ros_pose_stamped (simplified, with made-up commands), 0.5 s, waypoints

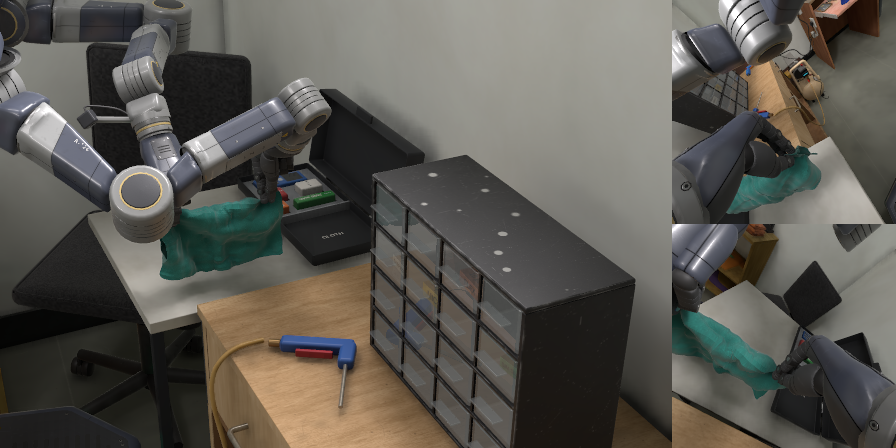R 521 -150 133, 0 1 -100, -28 96 1, 0, tips 13 48 123, 24 47 125, 6 62 124, -10 43 56, -22 42 51. L 342 -204 134, 3 -3 -100, -29 96 -4, 0, tips 15 -38 125, 23 -49 125, 6 -48 126, -10 -43 56, -22 -42 51. Base. Camera 314 -1838 996, 17 86 -48, 98 -19 0
right_pose: {position: {x: 0.5214, y: -0.1500, z: 0.1334}, orientation: {x: -0.140, y: 0.990, z: 0.004, w: 0.000}}
right_gripper: {position: 0.0000}
right_thumb: {thumb_x: 0.0127, thumb_y: 0.0483, thumb_z: 0.1234}
right_index: {index_x: 0.0240, index_y: 0.0474, index_z: 0.1248}
right_middle: {middle_x: 0.0059, middle_y: 0.0617, middle_z: 0.1243}
right_ring: {ring_x: -0.0097, ring_y: 0.0431, ring_z: 0.0558}
right_little: {little_x: -0.0217, little_y: 0.0417, little_z: 0.0509}
left_pose: {position: {x: 0.3419, y: -0.2035, z: 0.1339}, orientation: {x: -0.148, y: 0.989, z: -0.017, w: 0.012}}
left_gripper: {position: 0.0000}
left_thumb: {thumb_x: 0.0148, thumb_y: -0.0375, thumb_z: 0.1252}
left_index: {index_x: 0.0233, index_y: -0.0493, index_z: 0.1253}
left_middle: {middle_x: 0.0064, middle_y: -0.0485, middle_z: 0.1264}
left_ring: {ring_x: -0.0100, ring_y: -0.0426, ring_z: 0.0558}
left_little: {little_x: -0.0218, little_y: -0.0421, little_z: 0.0509}
base: {forward: 0.0000, left: 0.0000, turn_left: 0.000}

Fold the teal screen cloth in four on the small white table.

right_pose: {position: {x: 0.5182, y: -0.1388, z: 0.1061}, orientation: {x: -0.140, y: 0.990, z: 0.002, w: 0.000}}
right_thumb: {thumb_x: 0.0156, thumb_y: 0.0536, thumb_z: 0.1217}
right_index: {index_x: 0.0221, index_y: 0.0425, index_z: 0.1228}
right_middle: {middle_x: 0.0065, middle_y: 0.0605, middle_z: 0.1243}
right_ring: {ring_x: -0.0098, ring_y: 0.0433, ring_z: 0.0557}
right_little: {little_x: -0.0210, little_y: 0.0408, little_z: 0.0516}
left_pose: {position: {x: 0.3377, y: -0.1914, z: 0.1061}, orientation: {x: -0.142, y: 0.990, z: 0.000, w: 0.000}}
left_thumb: {thumb_x: 0.0157, thumb_y: -0.0509, thumb_z: 0.1209}
left_index: {index_x: 0.0227, index_y: -0.0456, index_z: 0.1242}
left_middle: {middle_x: 0.0057, middle_y: -0.0422, middle_z: 0.1228}
left_ring: {ring_x: -0.0102, ring_y: -0.0427, ring_z: 0.0556}
left_little: {little_x: -0.0214, little_y: -0.0420, little_z: 0.0512}
